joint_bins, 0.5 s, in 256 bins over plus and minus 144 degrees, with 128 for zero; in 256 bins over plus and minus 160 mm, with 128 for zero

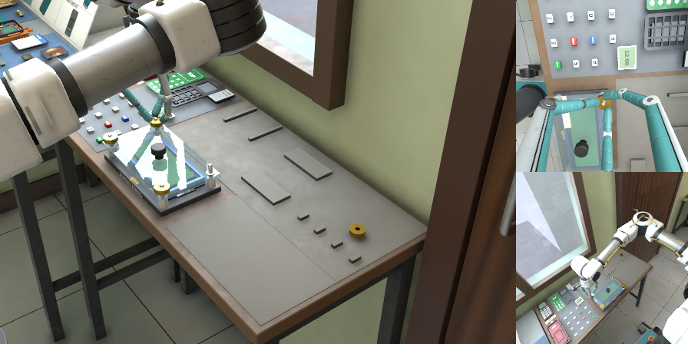R joints 109 2 -101 104 100 -77 128, 468 174 63, 0 0 -100, 88 -47 0, 17, tips 0 -11 196, 18 -2 197, -4 15 197. Torso joints 264. Base. Camera 42 -926 782, 42 69 -59, 86 -51 1

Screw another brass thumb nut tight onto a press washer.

129 128 129 128 129 127 128 3 128 128 128 128 128 128 128 128 128 128 128 128 128
